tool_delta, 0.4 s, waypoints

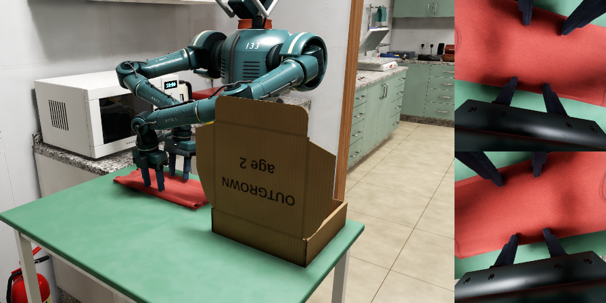R -167 497 1244, -9 99 -12, -81 0 59, 52. L -235 498 1156, 7 99 9, 80 0 -60, 52. Base. Camera 528, 0 32 95, 100 0 0

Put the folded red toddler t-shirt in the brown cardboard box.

R498500511500499500500 L499500511500500500500 B500500500
